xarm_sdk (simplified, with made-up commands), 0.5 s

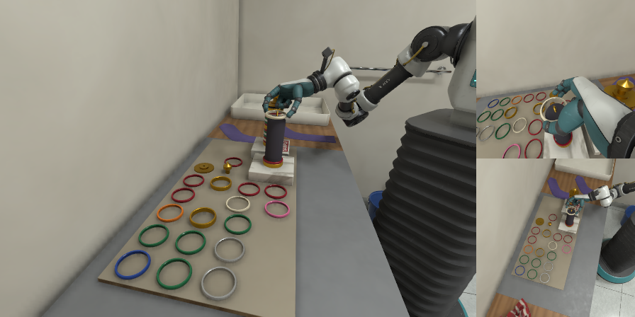R 480 -365 234, 70 24 -67, 41 -91 10, 63, tips 16 8 124, 24 84 125, 6 88 125, -10 41 62, -22 40 57. Base. Camera 982 185 438, -49 -75 -45, -84 54 2
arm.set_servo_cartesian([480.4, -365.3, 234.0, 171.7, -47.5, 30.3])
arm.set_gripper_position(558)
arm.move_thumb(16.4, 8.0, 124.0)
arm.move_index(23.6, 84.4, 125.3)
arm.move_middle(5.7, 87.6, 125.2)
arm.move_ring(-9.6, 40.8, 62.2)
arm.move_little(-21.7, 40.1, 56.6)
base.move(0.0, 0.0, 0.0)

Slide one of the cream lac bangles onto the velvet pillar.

arm.set_servo_cartesian([480.2, -364.7, 160.7, 171.7, -47.5, 30.3])
arm.set_gripper_position(512)
arm.move_thumb(14.7, 10.9, 124.0)
arm.move_index(23.6, 83.4, 125.3)
arm.move_middle(5.8, 84.4, 125.0)
arm.move_ring(-9.6, 40.8, 63.1)
arm.move_little(-21.6, 40.2, 57.7)
